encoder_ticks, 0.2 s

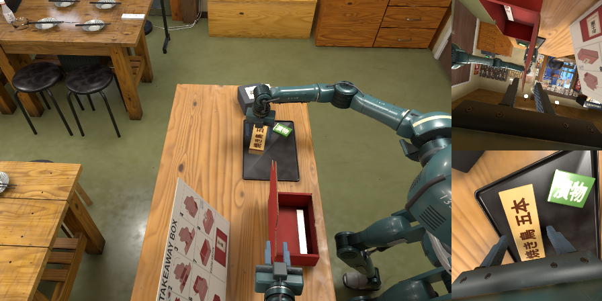R joints 87 44 -83 51 -95 93 -73, 583 -417 890, -1 -1 -100, -98 18 1, 79. L joints 98 41 -99 55 -7 80 -87, 579 165 1085, -6 -97 -24, 100 -6 0, 32. Torso joints 324. Base. Camera 703 553 1940, 1 -64 -77, -100 -1 0
3033,2553,1105,2634,966,3104,1218,79,3161,2514,925,2672,1963,2964,1059,32,324,0,0,2048

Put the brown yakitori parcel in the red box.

3017,2557,1103,2643,962,3084,1224,76,3161,2515,925,2674,1963,2963,1059,32,324,0,0,2048
